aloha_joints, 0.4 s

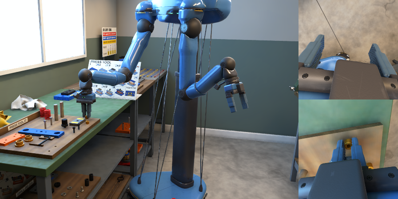R joints -17 29 74 0 -103 156, 585 -59 891, 0 0 -100, -66 75 0, 17. L joints 95 -7 140 0 -110 0, 50 554 998, -4 39 -92, 100 9 0, 94. Torso joints 712. Base. Camera 1214 1389 1376, -57 -78 -24, -81 59 2
[1.659, -0.114, 2.445, -0.002, -1.923, -0.005, 1.00, -0.302, 0.514, 1.286, -0.003, -1.799, 2.721, 0.18, 0.712, 0.000, 0.000, 0.000]

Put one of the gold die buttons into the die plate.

[1.660, -0.114, 2.445, -0.002, -1.923, -0.005, 1.00, -0.299, 0.517, 1.322, -0.003, -1.837, 2.717, 0.00, 0.712, 0.000, 0.000, 0.000]
